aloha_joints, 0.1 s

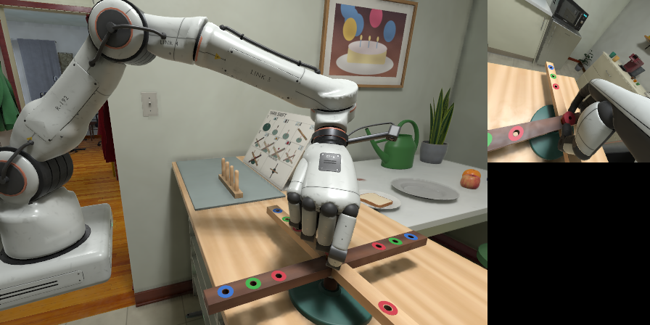R joints 26 35 77 -66 99 87, 555 -390 87, 1 0 -100, -69 -72 0, 14, tips 24 41 155, 25 90 157, 9 64 89, -14 61 80, -31 60 73. Torso joints 471. Base. Camera 247 -666 367, 42 86 -28, 90 -43 1
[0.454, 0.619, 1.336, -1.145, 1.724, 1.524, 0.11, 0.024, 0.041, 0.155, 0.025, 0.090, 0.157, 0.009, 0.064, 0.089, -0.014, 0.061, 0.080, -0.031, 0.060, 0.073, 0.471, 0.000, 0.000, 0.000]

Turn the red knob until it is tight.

[0.479, 0.784, 1.064, -1.225, 2.110, 1.528, 0.00, 0.025, 0.048, 0.152, 0.026, 0.084, 0.154, 0.009, 0.064, 0.089, -0.014, 0.061, 0.079, -0.031, 0.060, 0.073, 0.471, 0.000, 0.000, 0.000]
